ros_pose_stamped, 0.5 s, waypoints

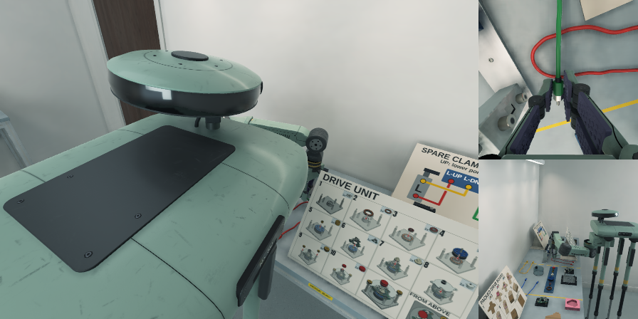R 571 -128 57, 0 0 -100, -88 47 0, 15. Base. Camera -179 -252 681, 72 42 -55, 51 -86 2
pose: {position: {x: 0.5711, y: -0.1281, z: 0.0567}, orientation: {x: -0.513, y: 0.858, z: 0.000, w: 0.003}}
gripper: {position: 0.0146}
base: {forward: 0.0000, left: 0.0000, turn_left: 0.000}

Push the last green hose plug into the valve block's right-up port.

pose: {position: {x: 0.5488, y: -0.2704, z: 0.0737}, orientation: {x: -0.092, y: 0.996, z: 0.002, w: 0.009}}
gripper: {position: 0.0069}
base: {forward: 0.0003, left: -0.0002, turn_left: 0.000}
